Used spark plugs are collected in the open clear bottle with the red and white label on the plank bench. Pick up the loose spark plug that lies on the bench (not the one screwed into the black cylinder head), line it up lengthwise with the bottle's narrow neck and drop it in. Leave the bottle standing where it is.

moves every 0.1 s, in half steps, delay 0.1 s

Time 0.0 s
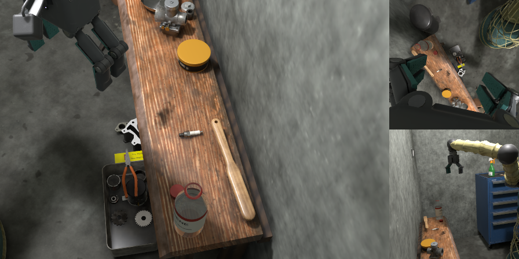C558 R466613347501600500416500554112e382580431

hold
R504506504
R512514508
R525528517500506500500
R538544526500512500500
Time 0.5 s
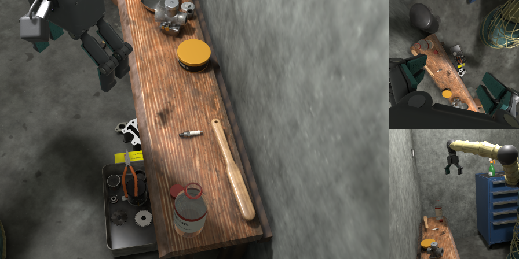C558 R468615348501600500416500554112e383581431

R548558536500518500500
R556568540500522500496
R560574541500526500500
R559576540501526499488
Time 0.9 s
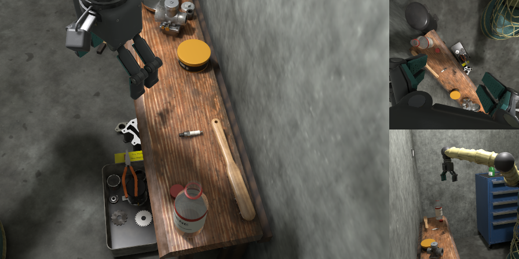C558 R479628356500600500425500566109e388591433

R557576541500526497500
R556576543500526497490
R557578541501526499500
R557582538501526499490e528560501
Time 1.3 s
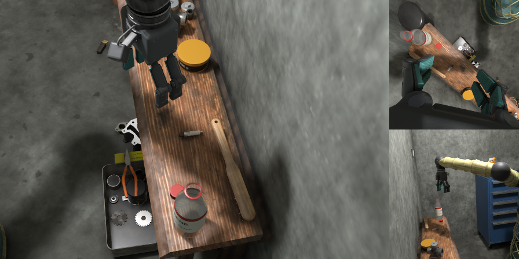C558 R492645365500600500440500580091e394604435

R554582538501526499500e526562502
R551582539501526499490
R551584536500526497500
R548586533500526497495
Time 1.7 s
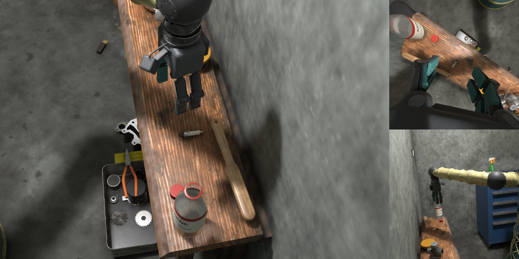C558 R504664374500600500457500590073e400617435

R546588533501526499500
R541592529501526499500
R535590524501522499500
R528584520500516497500e511554497
